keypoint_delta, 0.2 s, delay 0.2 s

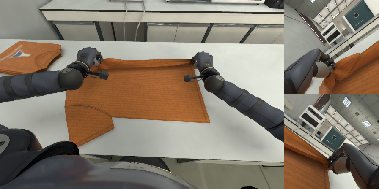R 286 391 499, 3 68 73, 2 -73 68, 0, tips 15 38 125, 22 52 126, 3 51 126, -12 46 122, -27 49 110. L -214 346 449, 1 77 64, -3 64 -77, 0, tips 20 -50 121, 22 -59 127, 5 -47 123, -12 -47 122, -27 -49 110. Base. Head 12 55. Camera 436, 0 82 57, 100 0 0

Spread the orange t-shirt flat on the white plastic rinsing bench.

R500508492499499502499499501t505537481i496476488m502490494r500501500l500500500 L500524486500504496500505496t500478487i497525489m500504498r500500500l500500500 B500500500
